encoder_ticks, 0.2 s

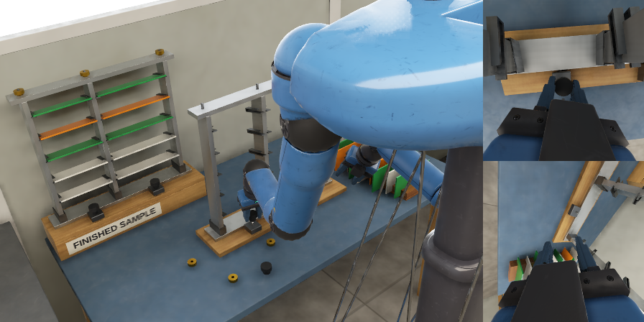R joints 3 -23 128 0 -70 -127, 417 -234 201, 58 -3 -81, 68 56 47, 46. L joints -22 18 68 -2 -67 7, 582 25 81, 31 -9 -95, -27 -96 0, 32. Torso joints 679. Base. Camera -483 733 1074, 72 -46 -52, -58 -81 -7
2086,1785,3509,2051,1254,605,46,1803,2258,2817,2026,1284,2124,32,679,0,0,2048

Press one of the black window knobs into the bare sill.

2087,1785,3509,2052,1254,604,46,1804,2257,2812,2027,1292,2123,0,679,0,0,2048
